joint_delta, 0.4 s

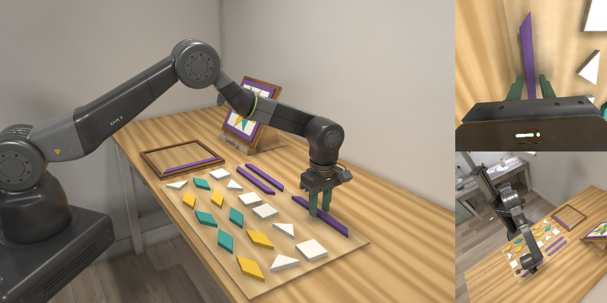R joints 49 74 40 0 65 -103, 474 -582 31, 0 0 -100, -80 60 -1, 35. Torso joints 502. Base. Camera -387 -709 584, 83 39 -40, 41 -91 -4

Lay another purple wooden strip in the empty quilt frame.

R500502495500505500465 B500500500
